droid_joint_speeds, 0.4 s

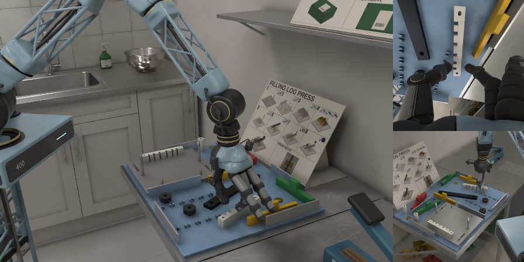R joints -27 44 -25 103 26 35 20, 729 87 878, 5 -3 -100, 84 -54 6, 29, tips 0 -27 175, 30 116 165, 0 25 178, -30 125 157. Torso joints 523. Camera 896 -881 1489, -24 90 -37, 97 24 -4

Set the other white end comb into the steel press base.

[0.01, 0.01, 0.00, 0.00, 0.00, -0.01, -0.01, 0.81, 0.000, 0.000, 0.000, 0.000, 0.000, 0.000, 0.000, 0.000, 0.000, 0.000, 0.000, 0.000, 0.000]
